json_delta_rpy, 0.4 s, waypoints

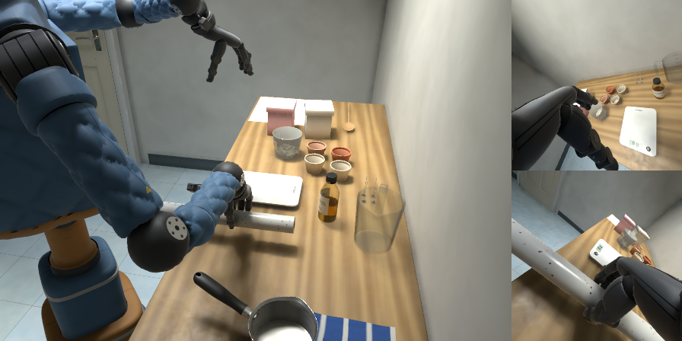R 394 -202 971, 0 0 -100, 69 72 0, 38, tips 17 17 124, 26 72 125, 6 72 125, -15 71 121. L 498 -26 1301, 0 0 -100, -100 0 0, 96, tips 17 13 122, 29 -106 123, 6 -107 125, -18 -107 121. Camera -22 -943 1641, 47 71 -53, 83 -55 0

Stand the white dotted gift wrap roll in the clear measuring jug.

{"right": {"position": {"x": 56.0, "y": -40.2, "z": 147.3}, "rotation": {"roll": -17.5, "pitch": -13.5, "yaw": -0.4}, "grip": 0.24, "thumb": {"thumb_x": 1.0, "thumb_y": 20.5, "thumb_z": -4.0}, "index": {"index_x": -1.0, "index_y": -10.7, "index_z": -2.9}, "middle": {"middle_x": 0.0, "middle_y": -6.4, "middle_z": -2.0}, "ring": {"ring_x": 0.1, "ring_y": -3.7, "ring_z": -0.4}}, "left": {"position": {"x": 0.0, "y": 0.1, "z": 0.0}, "rotation": {"roll": -0.1, "pitch": -0.1, "yaw": 0.0}}}
